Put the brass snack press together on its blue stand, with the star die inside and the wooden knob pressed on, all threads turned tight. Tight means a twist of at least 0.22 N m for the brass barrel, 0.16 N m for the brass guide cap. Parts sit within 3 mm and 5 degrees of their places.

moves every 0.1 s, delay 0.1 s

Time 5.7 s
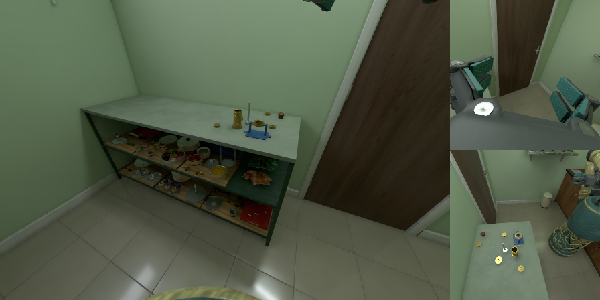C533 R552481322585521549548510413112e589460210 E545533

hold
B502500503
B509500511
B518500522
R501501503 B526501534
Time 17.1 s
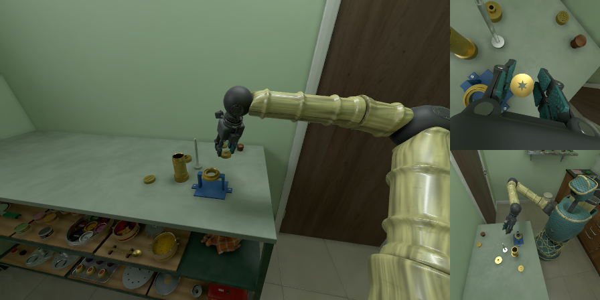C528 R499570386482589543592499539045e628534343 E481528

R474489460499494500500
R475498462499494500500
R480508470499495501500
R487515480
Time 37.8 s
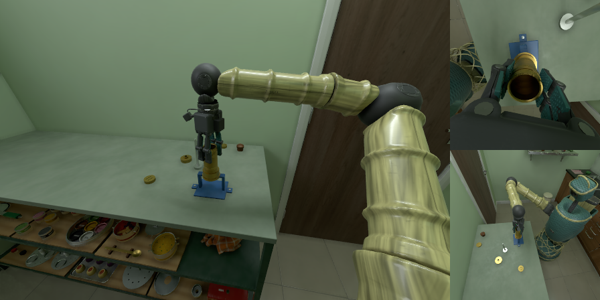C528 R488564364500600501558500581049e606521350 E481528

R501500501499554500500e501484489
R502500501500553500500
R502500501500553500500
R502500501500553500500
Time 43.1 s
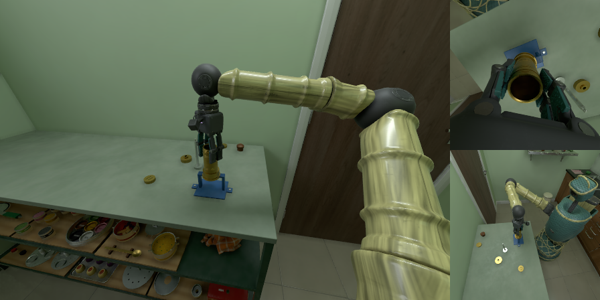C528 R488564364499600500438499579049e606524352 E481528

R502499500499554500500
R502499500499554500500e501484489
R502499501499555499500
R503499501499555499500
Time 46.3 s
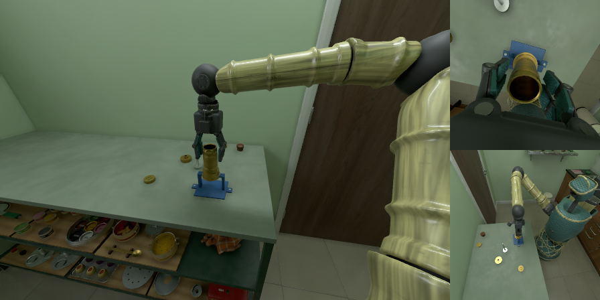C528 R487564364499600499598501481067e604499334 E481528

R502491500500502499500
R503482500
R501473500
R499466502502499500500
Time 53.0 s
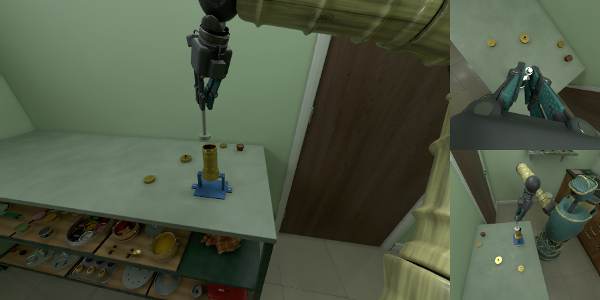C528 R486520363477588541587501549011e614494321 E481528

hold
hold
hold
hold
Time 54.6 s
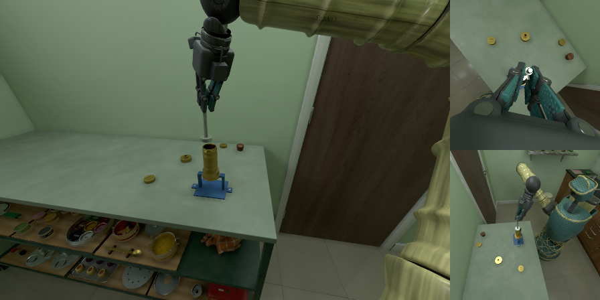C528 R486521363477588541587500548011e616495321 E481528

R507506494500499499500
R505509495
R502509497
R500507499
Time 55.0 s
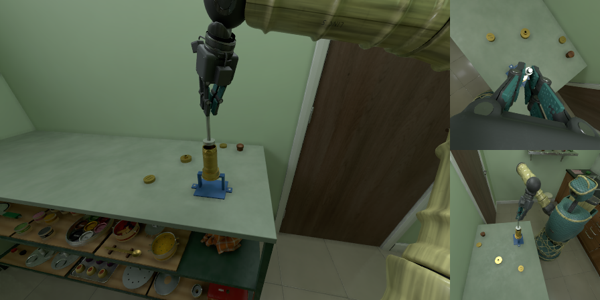C528 R489524361477589541587500549011e619496320 E481528

R500506499
R499509500
R500516499
R500524499
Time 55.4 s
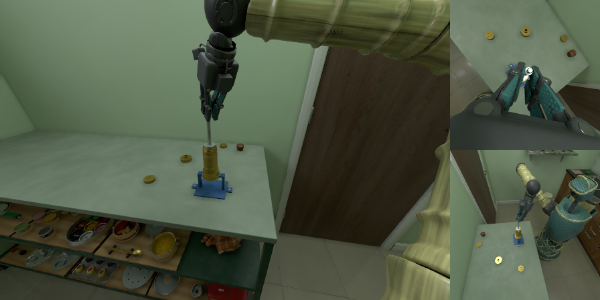C528 R489527360477589541587500549011e619497320 E481528

R500529500
R500531500
R499530499
R499527499
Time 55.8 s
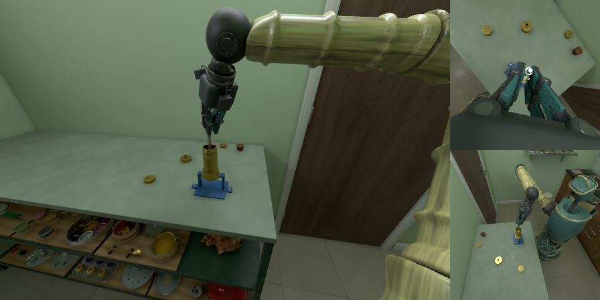C528 R489539361477588541587500549011e621500322 E481528

R500519499
R500511500
R500506499
R500503499
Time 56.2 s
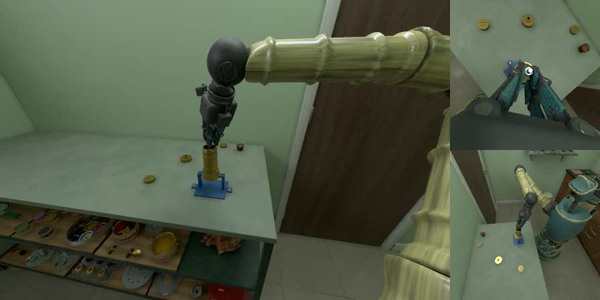C528 R489548361477589541587500549011e621502324 E481528

R500501499
hold
hold
R499500500500500500525
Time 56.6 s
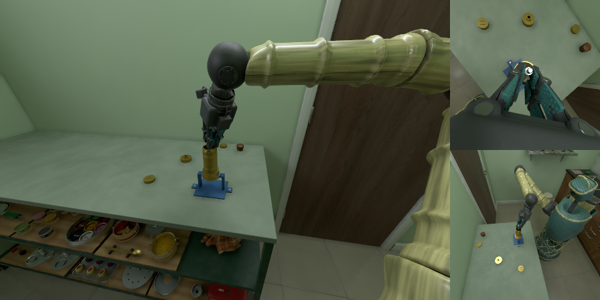C528 R489549360477588541587500549011e622503324 E481528

hold
hold
hold
hold
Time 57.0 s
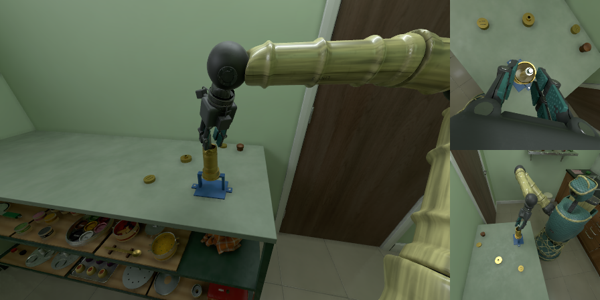C528 R489550360477588541587500549036e621502324 E481528

hold
R500499499
R501494497
R502488495
R504479491e504498495
R506472488500500500540
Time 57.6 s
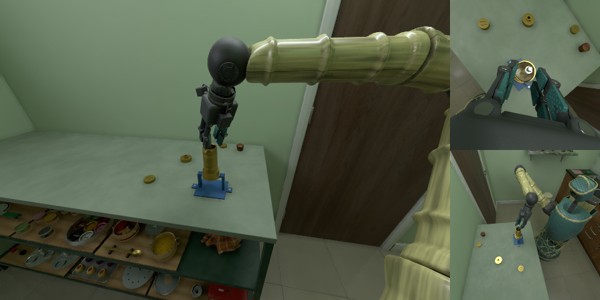C528 R490547359477588541587500549036e622502323 E481528

R504469491499499500540
R499470497499498499540
R490475511498496498528
R482482524496494497500
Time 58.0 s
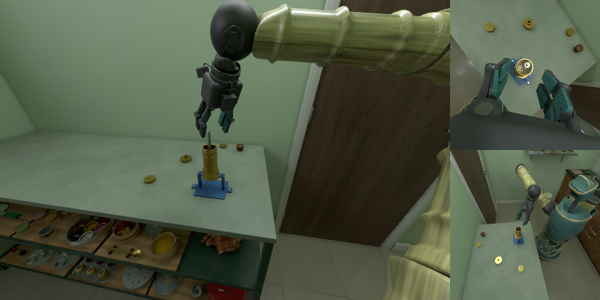C528 R491535356477589540586500550075e623500321 E481528

R474491536495491497500
R470500542495489497500
R470507544495488496500
R470513544495488495500
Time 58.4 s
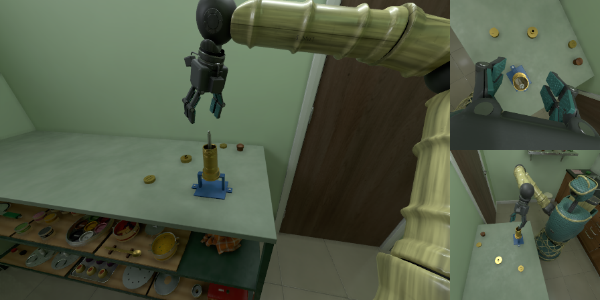C528 R481530370477592530579500561078e611498329 E481528

R471518543495488495500e462510532
R472521542496488495500e462513532
R473525541496489495500
R474529539496489495500
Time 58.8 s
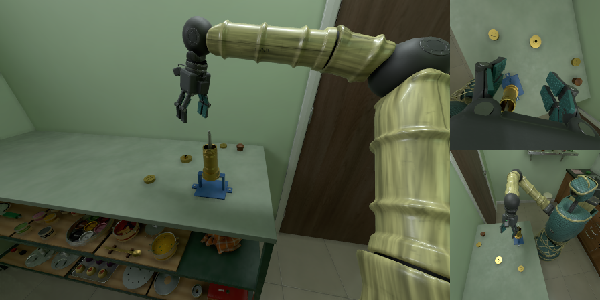C528 R469537388479596518567500574078e594502342 E481528

R475533536497488495500
R477536534497488495500
R480540531497488494500
R481543528497488494500
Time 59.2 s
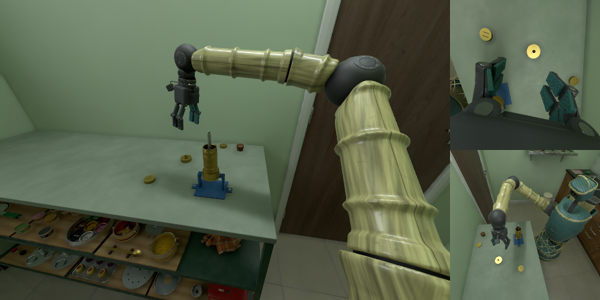C528 R458550404485598509553501585078e577509353 E481528

R484546524498489494500
R487548520498489494500
R490549515498489494500
R493549511499490494500
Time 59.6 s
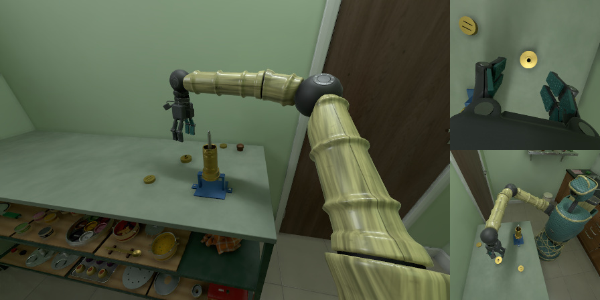C528 R451570415493600502537501593078e563518362 E481528

R496542506500493496500
R498530503500496498500
R500517500
R500508500
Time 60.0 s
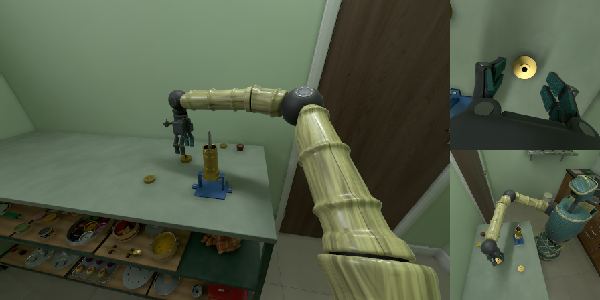C528 R449588418499600500527501596078e558526366 E481528

hold
hold
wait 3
R499506499
R499513498
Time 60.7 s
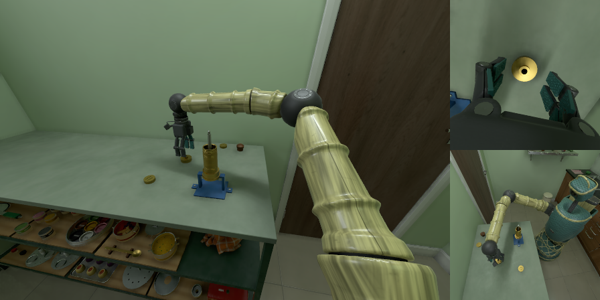C528 R449590418499600500526500596078e558527367 E481528

R499520498
R500523499
R500519500
R500511500
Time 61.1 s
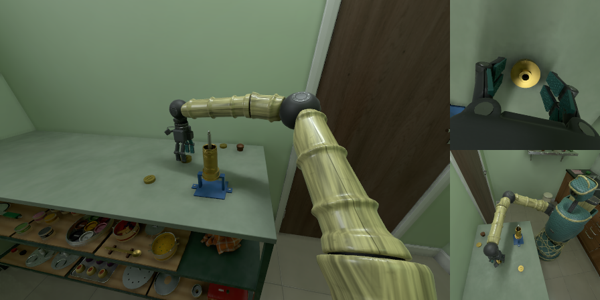C528 R449598418499600500527500596078e558530368 E481528

R500504499
hold
R500500500
R500500500500500500469
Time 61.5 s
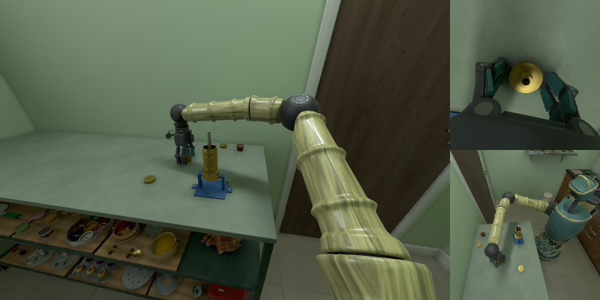C528 R449601418499600500526500596078e558531369 E481528

hold
hold
hold
hold
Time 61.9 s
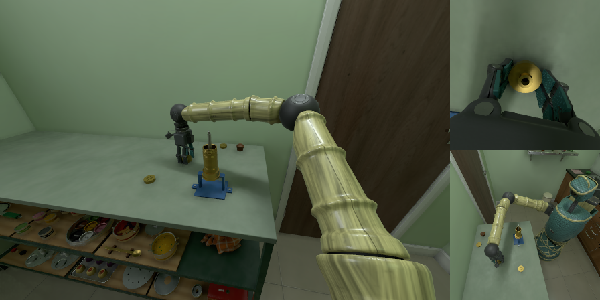C528 R449601418499600500526500596057e558531369 E481528

hold
R499494500
R499486500
R500472499500498500500
R501460498500495500500
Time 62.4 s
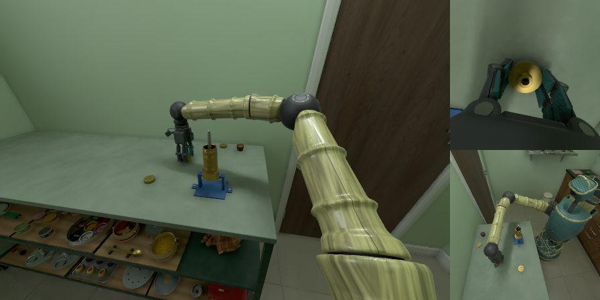C528 R449597418499600500526500597056e558530368 E481528

R502451496500489500500
R504447494500484499500
R506446490500482499500
R508447487500481500500
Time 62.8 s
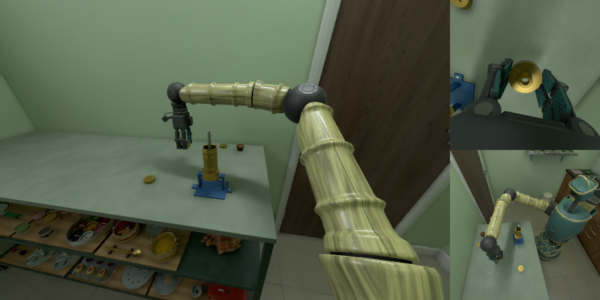C528 R450576416500600500508500600056e559523365 E481528

R511449485500481500500
R513452482500481500500
R516455477500481500500
R518458472500481499500
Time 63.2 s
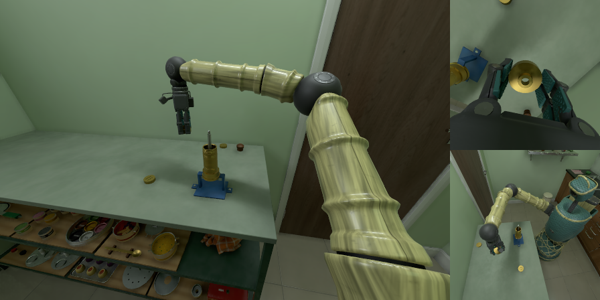C528 R455555409499600500479500598056e564516360 E481528

R521462469500481499500
R523466466499482500500
R526472462499481500500
R528477460499481499500
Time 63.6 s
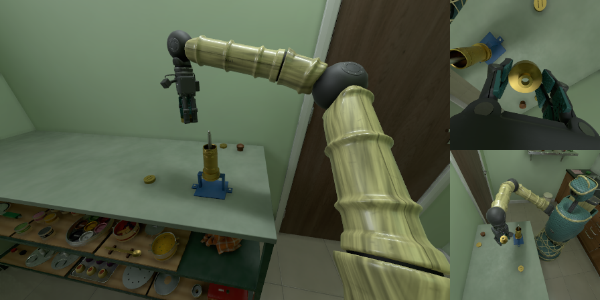C528 R465539395499600500453499588056e574511356 E481528

R529483458499481499500
R530488457499481500500e536493482
R531495457499482500500e537494481
R529500458500484500500
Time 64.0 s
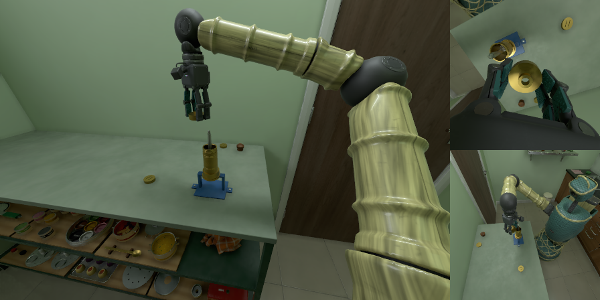C528 R478532377499600500430499571056e588508349 E481528

R523506466499488499500
R517509475499494499500
R508508486
R503505494
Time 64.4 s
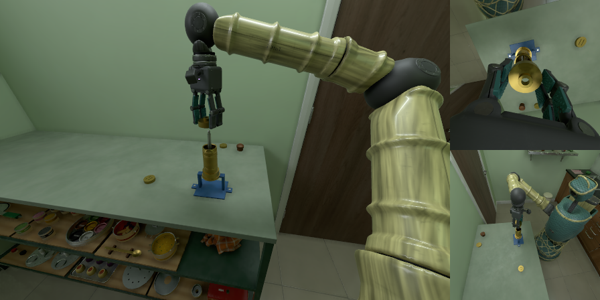C528 R487535364499600501420499560056e601509345 E481528

R500502499499500500500
hold
hold
hold
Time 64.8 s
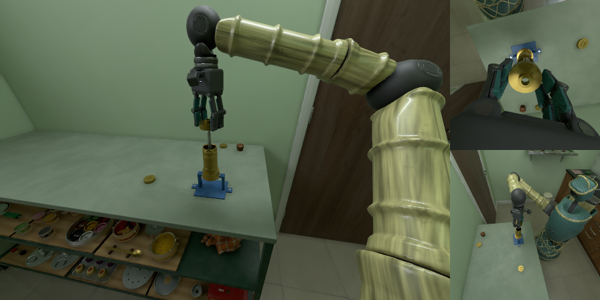C528 R488536364499600500420500560056e602510345 E481528

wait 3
R499506500
R499512500
R500515500
R500515500
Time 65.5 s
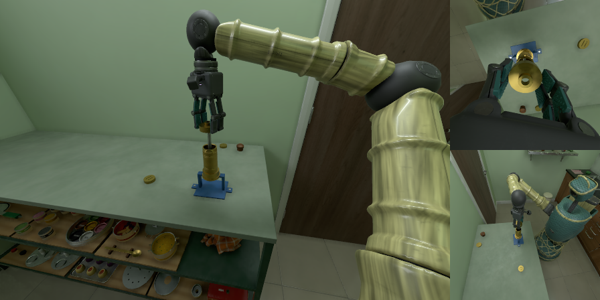C528 R487539364500600500420500560056e603511345 E481528

R500516500
R500517500
R500518500
R500519499
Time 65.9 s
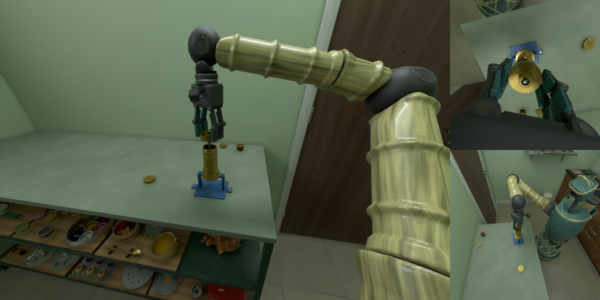C528 R488546364500600500420500560056e604513346 E481528

R499515499
R499510500
R500507500
R500506499
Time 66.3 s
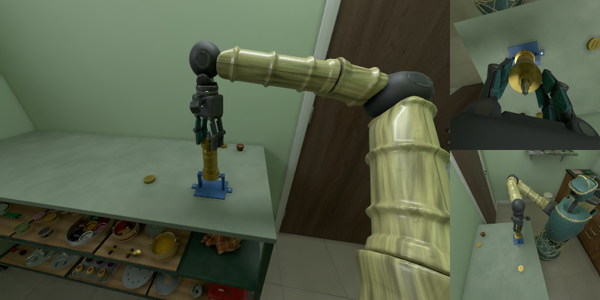C528 R487553364499600500420500560056e605516347 E481528

R500505499
R499504499
R500503499
R500501499
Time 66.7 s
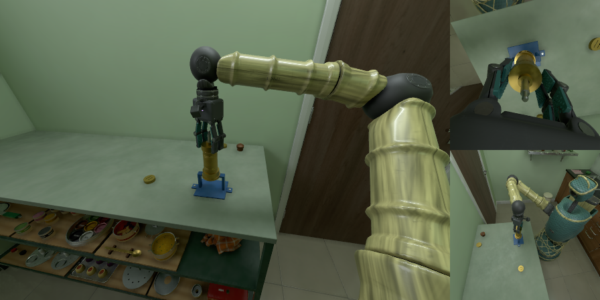C528 R488555364500600500420500560056e605517348 E481528

hold
hold
R500501499500513500500
R500500500500527500500
R500500500500540500500
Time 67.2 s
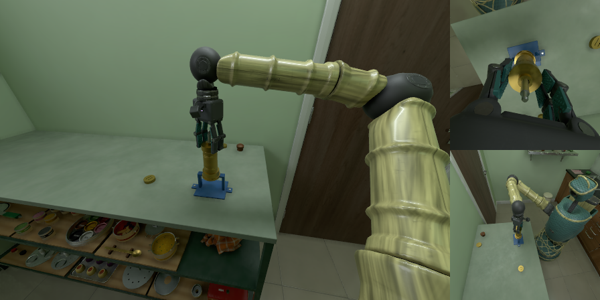C528 R487555364500600500425500566056e605516347 E481528

R500500500500548500500e500485489
R500500500500552500500
R500500501500553500500
R500500501500553500500
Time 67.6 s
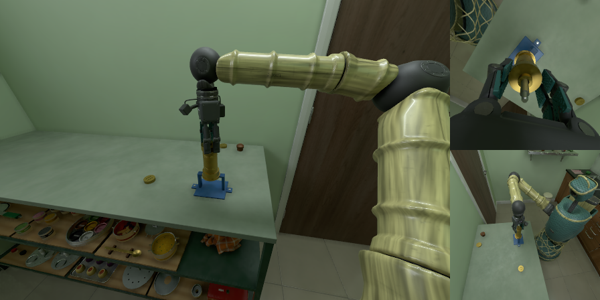C528 R487555364500600500482500598056e605509343 E481528

R500500501499553500500
R500500501499552500500
R500500502500552500500
R501500502500553500500
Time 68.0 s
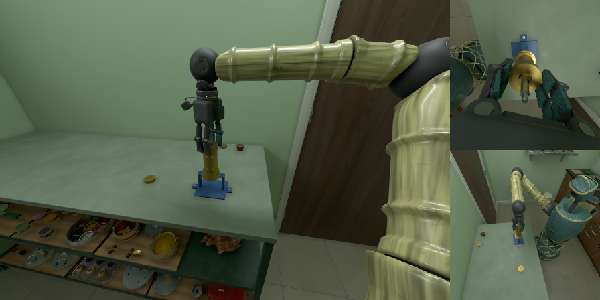C528 R487555364500600500556500583056e604500335 E481528

R501500502500553501500e495481482
R501500503500553501500
R501500503500553501500
R502500503500553501500
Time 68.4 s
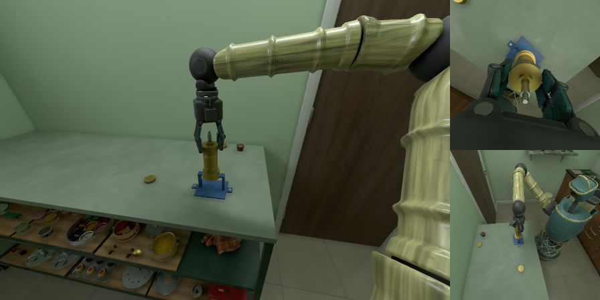C528 R487555364500600500598500519056e601491327 E481528

R502500503500552501500
R503499503500553500500
R503499503501552500500e487477473
R503499503501544500500e496491489
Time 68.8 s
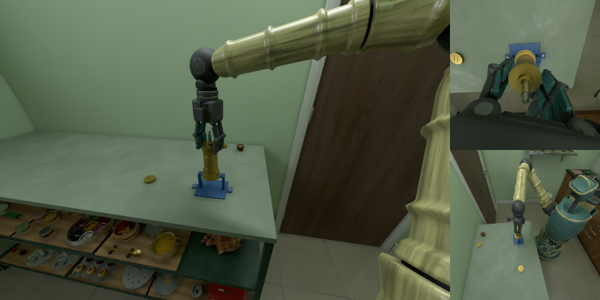C528 R487556364500600499583500444056e596481317 E481528

R503499503501534499500e506506506
R503499503501520499500e508511512
R503500502501505499510e509513514
R503500502501487499500e514523524
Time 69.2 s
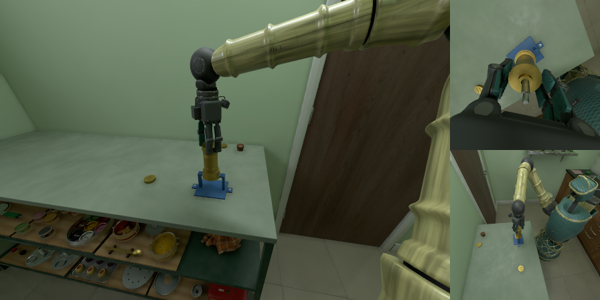C528 R487555364499600499545500411056e597481316 E481528

R501500501501471500500e515528528
R499501501500458500500
R498500499500449499500
R499499499500444500500
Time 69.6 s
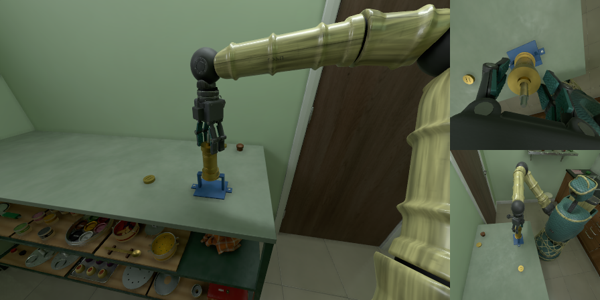C528 R487556364499600500574500433066e601491326 E481528

R500500500500444500500
R500500500500448500500e506524521
R499500499500452500500
R499500499500451500500e502514511
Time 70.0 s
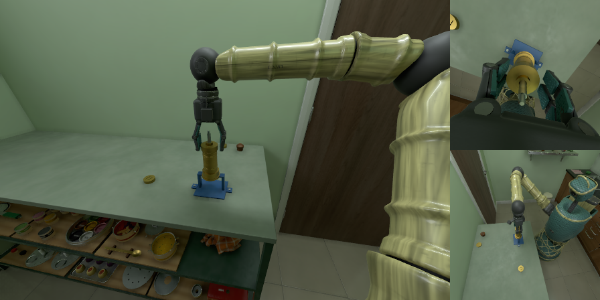C528 R487555364500600500600500508066e604501336 E481528

R499500499500447500500
R499500499500445500500
R499501500500445500500
R500501500500444500500
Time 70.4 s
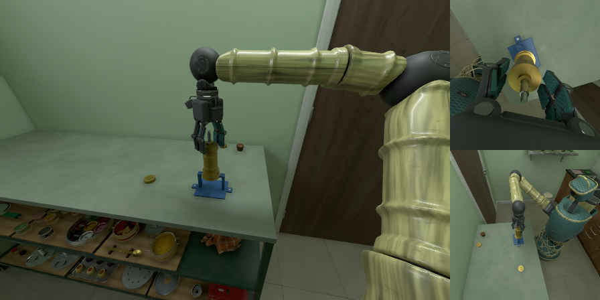C528 R487555364500600500566500575066e605508341 E481528

R499500499500444500500
R499500499500445500500e499521516
R499500500500444500500
R500500500501444500500
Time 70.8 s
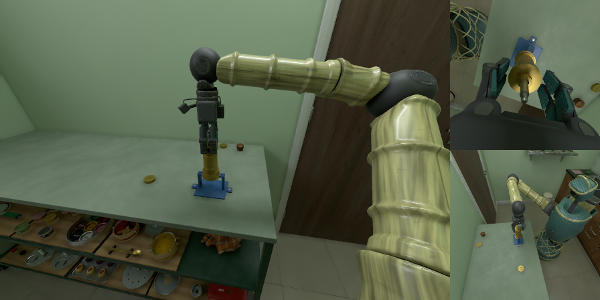C528 R487555364500600500489500599066e605516348 E481528

R500500499500446500500
R500500499500447500500e497519512
R500500500500446500500
R500500500500447500500
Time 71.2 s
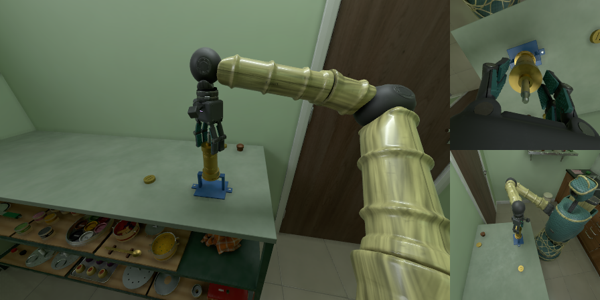C528 R488555364499600500420500560066e605524353 E481528

R499500499501447500500
R499500500501450500500
R500500500500458499500e500496498
R500500500500469499481e501489494
